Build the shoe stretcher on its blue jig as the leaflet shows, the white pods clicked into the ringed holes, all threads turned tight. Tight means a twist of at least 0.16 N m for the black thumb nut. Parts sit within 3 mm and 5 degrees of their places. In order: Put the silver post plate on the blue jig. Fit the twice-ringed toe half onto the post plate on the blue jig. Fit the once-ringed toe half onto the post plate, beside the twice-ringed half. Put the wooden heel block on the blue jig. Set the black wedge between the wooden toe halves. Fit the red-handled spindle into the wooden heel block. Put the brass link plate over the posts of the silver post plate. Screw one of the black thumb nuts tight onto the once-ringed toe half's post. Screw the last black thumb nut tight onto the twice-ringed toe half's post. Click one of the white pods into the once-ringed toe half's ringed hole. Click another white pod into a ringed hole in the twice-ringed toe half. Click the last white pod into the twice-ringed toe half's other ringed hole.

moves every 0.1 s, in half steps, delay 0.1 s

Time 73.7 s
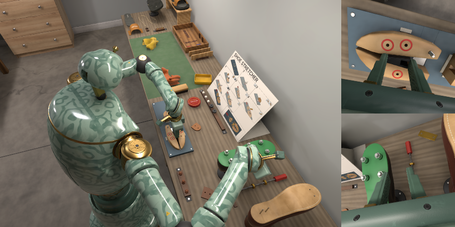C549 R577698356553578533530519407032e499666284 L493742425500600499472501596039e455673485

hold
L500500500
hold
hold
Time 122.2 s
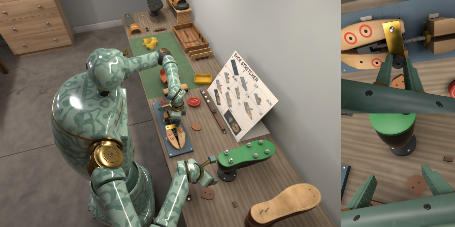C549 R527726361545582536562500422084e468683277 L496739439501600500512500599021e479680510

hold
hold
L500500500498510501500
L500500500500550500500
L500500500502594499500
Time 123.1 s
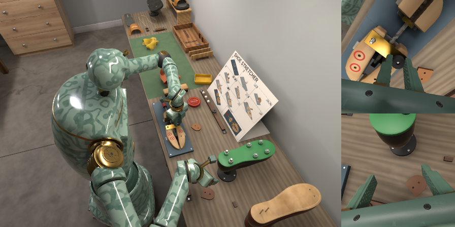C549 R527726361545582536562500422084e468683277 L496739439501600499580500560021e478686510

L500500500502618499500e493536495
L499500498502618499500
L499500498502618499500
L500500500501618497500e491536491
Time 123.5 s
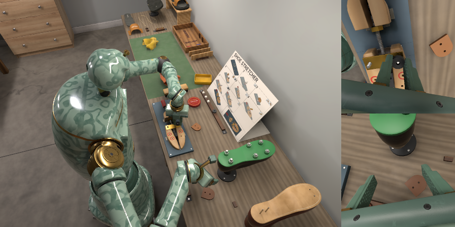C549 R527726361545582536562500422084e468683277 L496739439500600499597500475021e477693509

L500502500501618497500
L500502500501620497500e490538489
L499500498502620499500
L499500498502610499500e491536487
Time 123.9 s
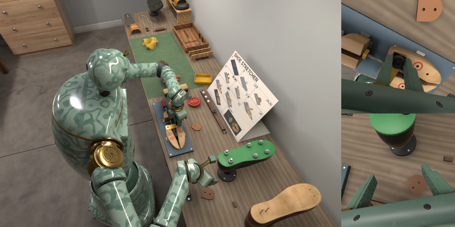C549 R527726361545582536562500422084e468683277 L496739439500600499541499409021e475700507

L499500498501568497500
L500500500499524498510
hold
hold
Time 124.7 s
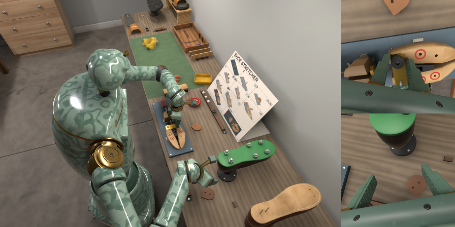C549 R527726361545582536562500422084e468683277 L496739439501600499496499400031e474705505

L500500500498386501500
L498500501498382501500e508466511
L498498501497382499500
L500498500497382499500e506468508
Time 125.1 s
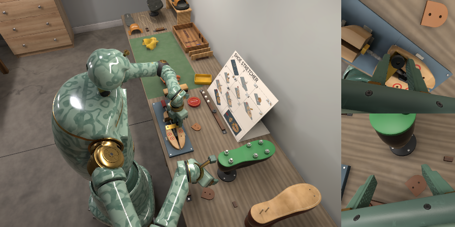C549 R527726361545582536562500422084e468683277 L496739439501600499573499431031e476698507

L498498501498382501500
L498498501498382501500e507470505
L500498500498382501500
L500498500498380501500
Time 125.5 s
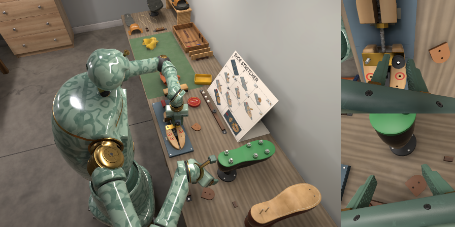C549 R527726361545582536562500422084e468683277 L496739439501600500599499514031e478691509

L498498501497382499500e504470503
L497500499497382499500
L497500499498382501500
L500498500498390501500e504474500
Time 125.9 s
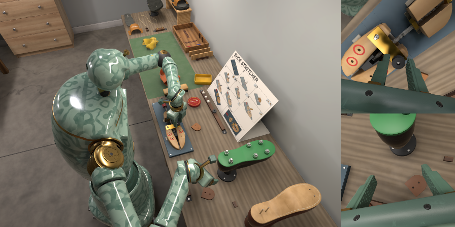C549 R527726361545582536562500422084e468683277 L496739439501600499551500586031e479684510

L500498500498432501500
L498500501500476500500
hold
hold
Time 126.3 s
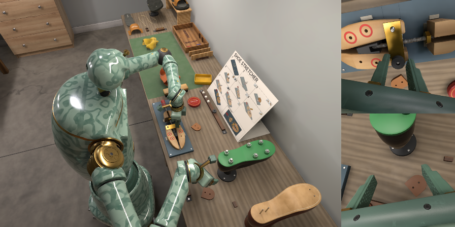C549 R527726361545582536562500422084e468683277 L496739439501600500511500599031e480680510

L502498499498502501469
hold
L500498500
L499498498499508498500
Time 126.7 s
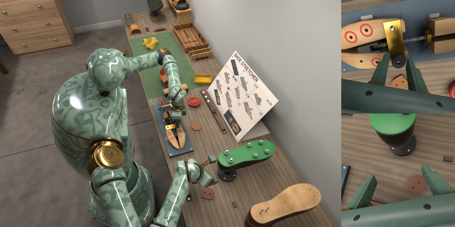C549 R527726361545582536562500422084e468683277 L496739439500600499512501599031e479680510

L499500498501550497500
L498500501502594499500
L498500501503614501500e495532498
L500500500504618498500
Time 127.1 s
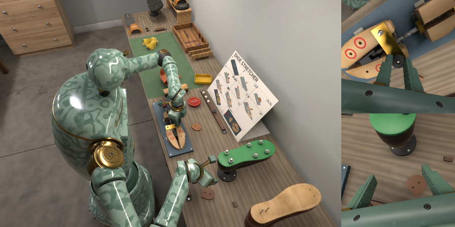C549 R527726361545582536562500422084e468683277 L496739439501600499556501583021e479682510

L500500500504618498500
L500500500502620499500e495532496
L500500500502620499500
L501500502503618496500
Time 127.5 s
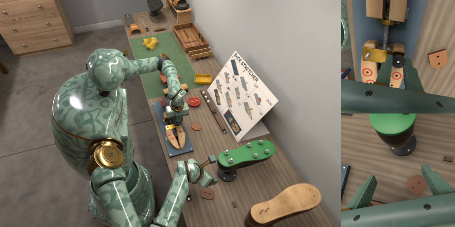C549 R527726361545582536562500422084e468683277 L496739438500600499600500507021e478689509

L500500500503618496500e492534493
L502500499503618496500
L503500501502618499500e493536490
L503500501502618499500
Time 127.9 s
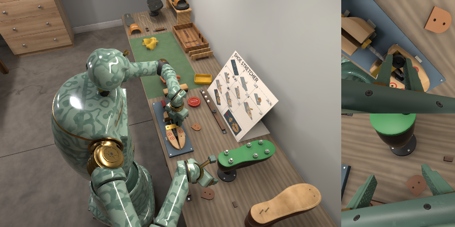C549 R527726361545582536562500422084e468683277 L496739439500600499559499419021e476698507

L502500499503618496500e490536489
L502500499501610497500
L502500499501570497500
L502500499499524498510
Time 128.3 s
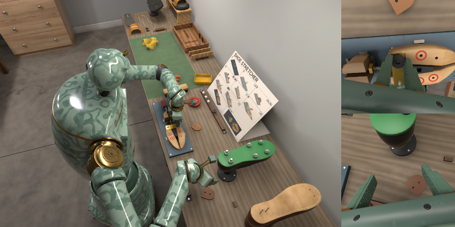C549 R527726361545582536562500422084e468683277 L496739439500600499492499400021e475703505

hold
hold
hold
L498498501500492500500
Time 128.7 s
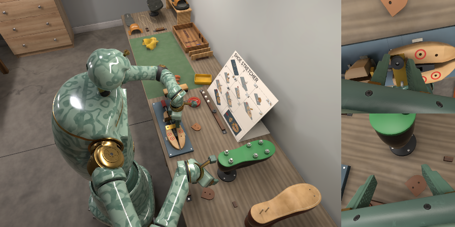C549 R527726360545582536562500422084e468683277 L496739439501600499488499401031e474704505

L498498501500450500500e503488505
L500498500497406499500
L500498500497384499500
L498498501498382501500e510466511
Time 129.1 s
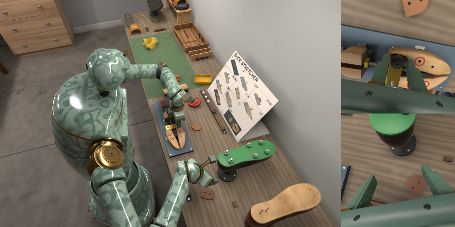C549 R527726361545582536562500422084e468683277 L496739439501600499535498406031e475701506

L498498501498382501500
L500500500498382501500
L500498500498382501500e507470505
L497498499498382501500
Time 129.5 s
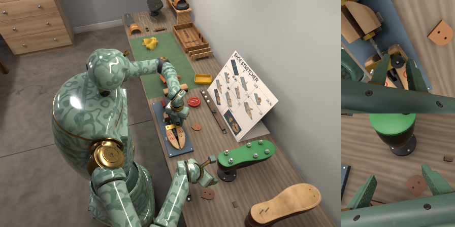C549 R527726361545582536562500422084e468683277 L497739439501600500595499469031e477693509

L497500499497382499500
L500500500497382499500e504472507
L500498500496382502500
L498498501496382502500
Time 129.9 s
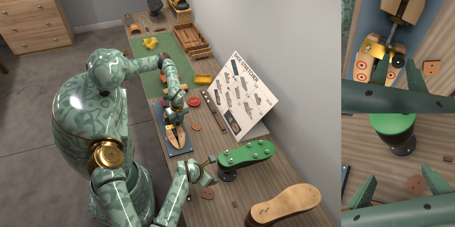C549 R527726361545582536562500422084e468683277 L496739439501600499584499555031e478687509

L498498501498382501500e504474500
L500498500498390501469
L500500500498432501500
L500498500500476500500
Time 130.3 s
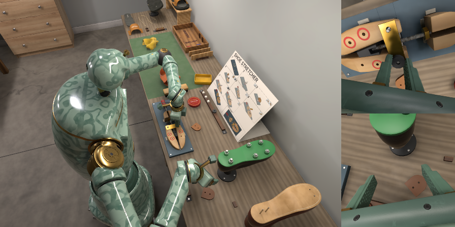C549 R527726361545582536562500422084e468683277 L496739439501600499517501599022e479681510

hold
hold
hold
L497500499500508500500
L497500499500550500500
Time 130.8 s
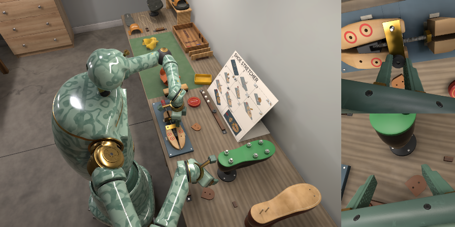C549 R527726361545582536562500422084e468683277 L496739439501600499512501599021e480680510

L498500501502594499500
L500500500502614499500e495532498
L500500500502618499500
L500500500504620498500
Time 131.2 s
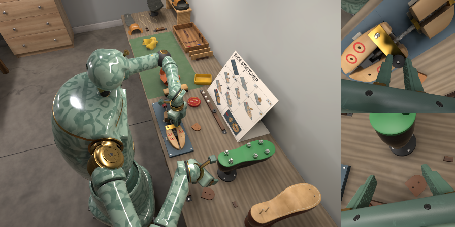C549 R527726360545582536562500422084e468683277 L496739439501600499565501576021e479684510

L500500500503618496500e495534496
L500500500503618496500
L500500500504618498500
L500500500504618498500e492534493
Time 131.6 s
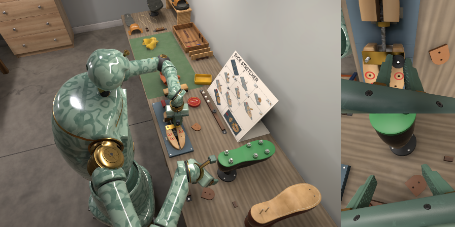C549 R527726361545582536562500422084e468683277 L496739439501600499600499496021e478691509

L502500499501618497500
L503500501501618497500
L502500499501618497500e491536491
L502500499501618497500
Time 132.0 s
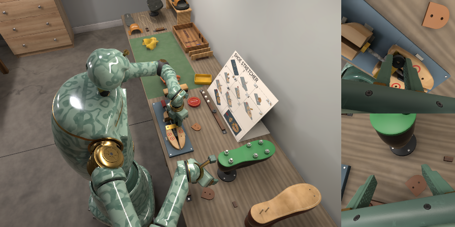C549 R527726361545582536562500422084e468683277 L496739439500600499559499419021e476698508

L502500499501612497500e489536488
L502500499501570497500
L502500499501524497510
hold
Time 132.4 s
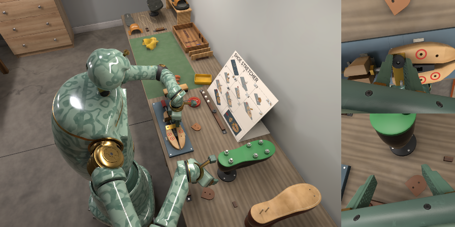C549 R527726361545582536562500422084e468683277 L496739439500600499489499401021e474704505

hold
hold
L498498501498492501500
L500498500498450501500
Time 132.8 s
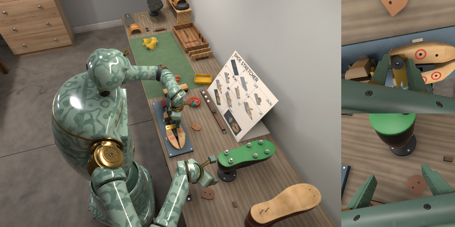C549 R527726361545582536562500422084e468683277 L496739439501600500488500401031e474704505

L500498500497404499500e507474510
L498498501497384499500
L498498501498382501500e509468509
L500498500498384501500
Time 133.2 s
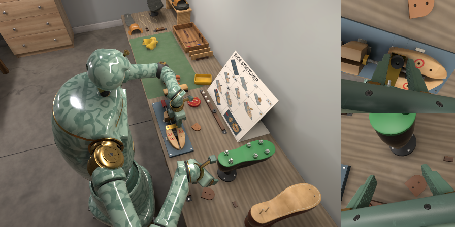C549 R527726361545582536562500422084e468683277 L496739439501600499555498417031e476697508

L497500499498382501500
L498500501498382501500e506468508
L498498501498382501500
L500498500498380501500
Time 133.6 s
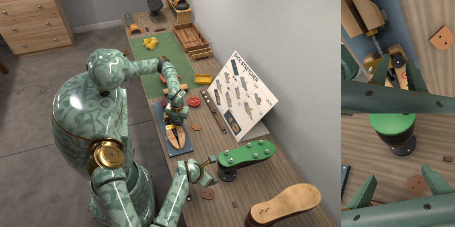C549 R527726361545582536562500422084e468683277 L496739439501600499598499479031e477692509

L500498500497382499500e505474504
L500500500497382499500
L497500499496382502500
L497498499496382502500e504472503
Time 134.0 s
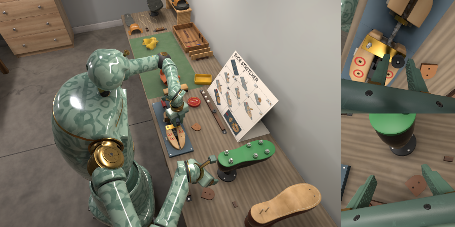C549 R527726361545582536562500422084e468683277 L497739439501600499577499564031e479685510

L500498500498390501500
L500498500500432500500
hold
hold
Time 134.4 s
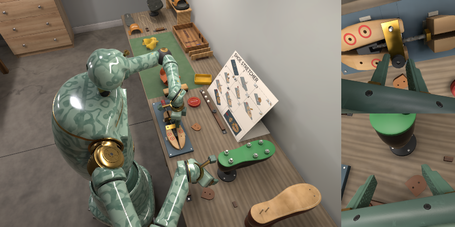C549 R527726361545582536562500422084e468683277 L497739439501600500512500599031e480679510

hold
L498500501500500500469
hold
L498502501
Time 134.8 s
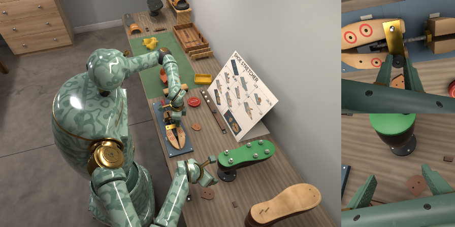C549 R527726361545582536562500422084e468683277 L496739439501600500512500599021e480679510

L498502501500510500500
L498502501500550500500
L498502501502594499500e496528500
L498502501504616498500
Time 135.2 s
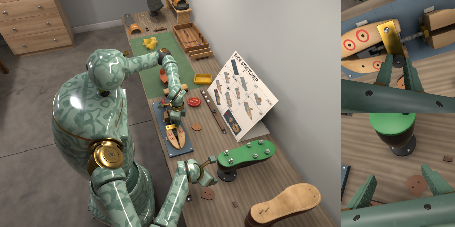C549 R527726360545582536562500422084e468683277 L496739439501600499537501593021e479680510

L498502501504620500500
L498502501504620500500e495534496
L500502500502620499500
L500502500502620499500
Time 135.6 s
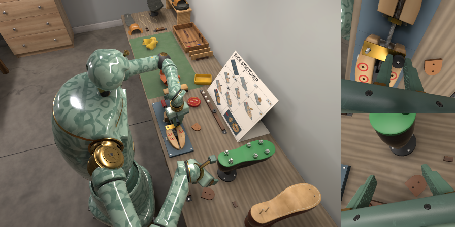C549 R527726360545582536562500422084e468683277 L496739439501600499596500530021e478687510

L500502500504620498500e493534495
L500502500504620498500
L500502500504618498500
L500502500501618497500e491538491
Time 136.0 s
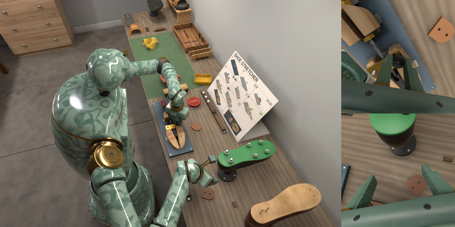C549 R527726361545582536562500422084e468683277 L496739439500600499582500443021e477694508

L500502500501618497500
L500502500502618499500e489538488
L500502500502610499500
L500502500501570497500
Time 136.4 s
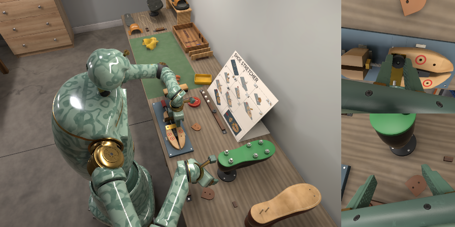C549 R527726361545582536562500422084e468683277 L496739439500600499508499400021e475701507

L502502499501524497510
L502502499500504500500
hold
L498498501
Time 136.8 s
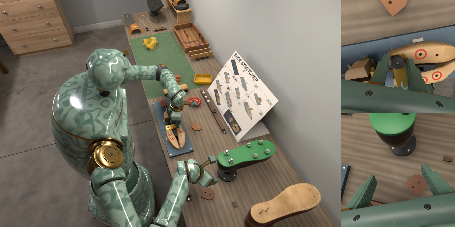C549 R527726360545582536562500422084e468683277 L496740439501600499487499401031e474704506

L498498501500490500500
L498498501500448500500e505488504
L500498500499406498500
L500498500497386499500
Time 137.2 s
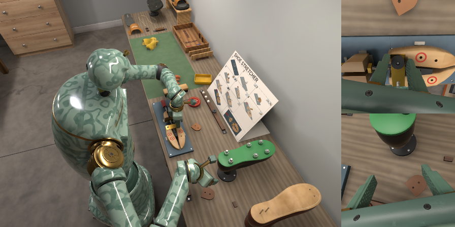C549 R527726361545582536562500422084e468683277 L496740439501600500524499403031e475701507

L498498501498382501500e507468510
L498500501498382501500
L497500499497382499500
L500498500497382499500e506470508
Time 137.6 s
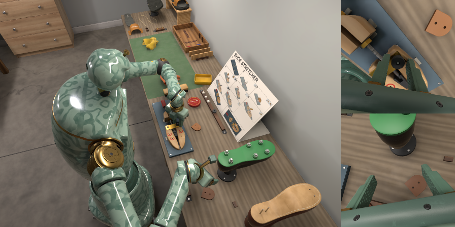C549 R527726361545582536562500422084e468683277 L496740439501600500586499448031e476695508

L498498501496382502500
L497500499496382502500
L500498500498382501500e506470503
L500498500498382501500
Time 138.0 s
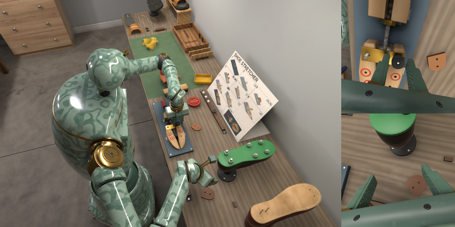C549 R527726361545582536562500422084e468683277 L496740439501600499589499545031e478687510

L498498501498380501500
L498498501497382499500e504470503
L499500498497390499469
L499500498498432501500
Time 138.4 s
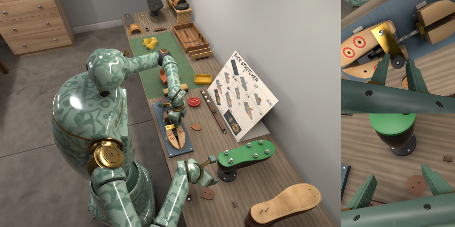C549 R527726361545582536562500422084e468683277 L496740439501600499532500595026e479681510

L498498501500476500500
hold
hold
hold
L499500498500508500500
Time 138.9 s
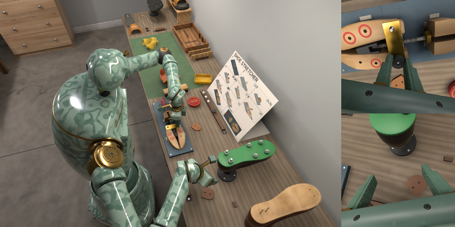C549 R527726361545582536562500422084e468683277 L496740439502600500512500599021e479679510

L499500498501550502500e497520499
L500500500503594501500
L500500500502614499500
L500500500502618499500
